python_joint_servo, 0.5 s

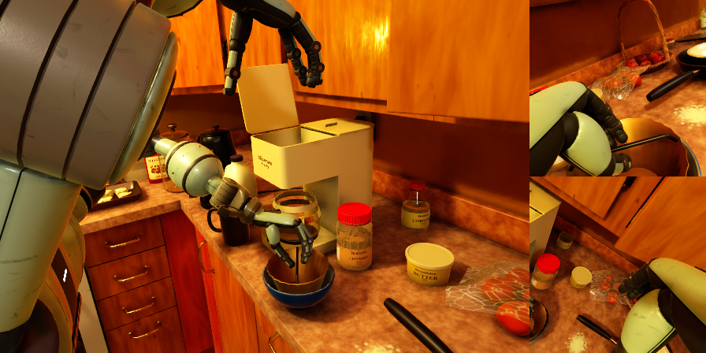R joints 150 23 -94 80 -71 98 -122, 448 -74 507, 0 0 -100, 100 0 0, 96, tips 15 -12 123, 21 106 124, 4 106 125, -13 107 122. L joints -63 133 54 121 38 -24 95, 546 74 105, 13 -44 -89, -88 36 -30, 13, tips 15 -33 124, 21 -61 125, 4 -61 125, -13 -62 121. Torso joints 483. Camera 247 -541 547, 34 88 -33, 92 -39 -8
right.servo_j([2.622, 0.405, -1.639, 1.405, -1.231, 1.718, -2.129])
right.gripper.move(0.096)
right.move_thumb(0.015, -0.012, 0.123)
right.move_index(0.021, 0.106, 0.124)
right.move_middle(0.004, 0.106, 0.125)
right.move_ring(-0.013, 0.107, 0.122)
left.servo_j([-1.101, 2.313, 0.947, 2.106, 0.655, -0.413, 1.655])
left.gripper.move(0.013)
left.move_thumb(0.015, -0.033, 0.124)
left.move_index(0.021, -0.061, 0.125)
left.move_middle(0.004, -0.061, 0.125)
left.move_ring(-0.013, -0.062, 0.121)
torso.move(0.483)

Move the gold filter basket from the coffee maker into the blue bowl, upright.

right.servo_j([2.623, 0.405, -1.639, 1.406, -1.231, 1.718, -2.128])
left.servo_j([-0.875, 2.344, 0.847, 2.131, 0.853, -0.366, 1.606])
left.gripper.move(0.040)
left.move_thumb(0.015, -0.019, 0.124)
left.move_index(0.021, -0.074, 0.125)
left.move_middle(0.004, -0.074, 0.125)
left.move_ring(-0.013, -0.075, 0.121)
